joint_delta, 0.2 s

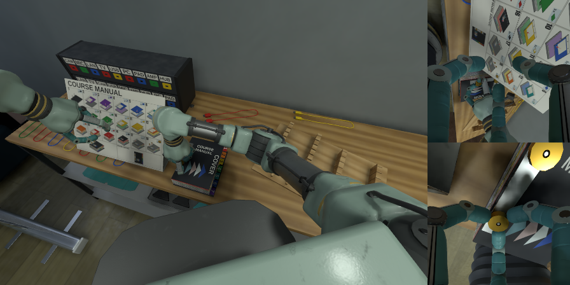R joints 56 5 -68 86 101 -130 -120, 471 27 56, 0 -1 -100, -54 -84 1, 23, tips 0 -19 133, 17 10 133, -17 10 133. L joints 83 58 -80 105 -115 80 36, 546 255 234, 30 -34 -89, 94 25 23, 40, tips 0 28 147, 24 -14 146, -24 -14 146. Torso joints 421. Base. Head -13 52. Camera 100 -14 649, 60 -14 -79, -23 -97 0

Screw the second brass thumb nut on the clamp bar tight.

R493500511503498492500483t500506496i491495493m510495493 L501500500500500501500501i500500501m500500501 B500500500
